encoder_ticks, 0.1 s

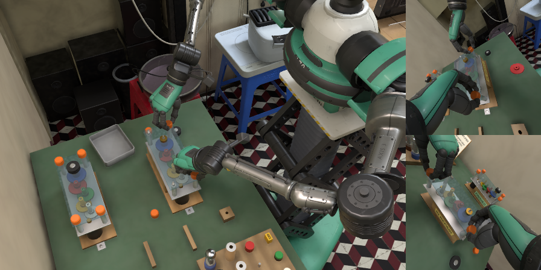R joints 64 68 -84 126 43 -51 46, 425 -167 142, 0 0 -100, 92 40 0, 14, tips 16 34 123, 24 63 125, 5 62 125, -10 40 59, -21 39 54. L joints 84 46 -101 107 90 -40 -18, 426 38 142, 0 1 -100, -26 96 1, 15, tips 15 -32 124, 24 -61 125, 6 -62 125, -10 -40 61, -21 -40 55. Torso joints 326. Base. Camera 664 627 1085, -26 -58 -77, -91 41 0
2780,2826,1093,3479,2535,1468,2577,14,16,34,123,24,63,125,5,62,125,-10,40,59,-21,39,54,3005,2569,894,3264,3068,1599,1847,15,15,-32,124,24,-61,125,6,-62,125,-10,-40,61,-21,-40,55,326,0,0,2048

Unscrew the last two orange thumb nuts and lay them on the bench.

2823,2841,1068,3418,2789,1577,2192,0,15,51,116,22,52,121,6,51,120,-10,41,57,-21,40,52,2989,2590,895,3344,2776,1588,2271,0,18,-48,119,22,-52,122,6,-53,122,-10,-41,58,-21,-40,53,326,0,0,2048
